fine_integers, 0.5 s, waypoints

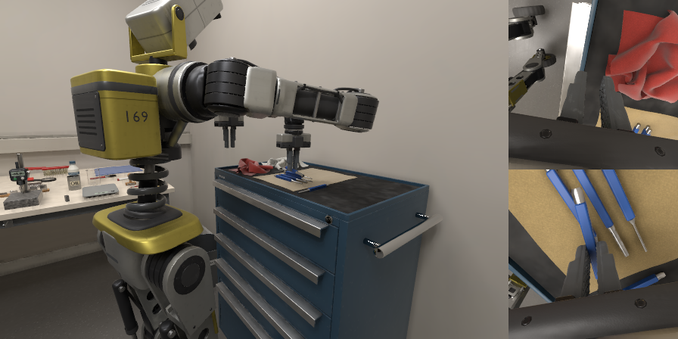R 447 -150 449, 0 0 -100, 81 -59 0, 10. L 411 121 516, 1 0 -100, 95 -31 0, 16. Base. Camera -308 -557 614, 78 60 -20, 61 -79 0
44743,-15025,44880,28037,14168,60,951,41080,12093,51622,25409,18420,61,1648,0,0,0

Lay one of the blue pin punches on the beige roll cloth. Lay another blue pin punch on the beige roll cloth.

45904,-11611,44380,25536,18320,0,47,41040,12015,51587,25370,18560,60,1648,7,8,-7
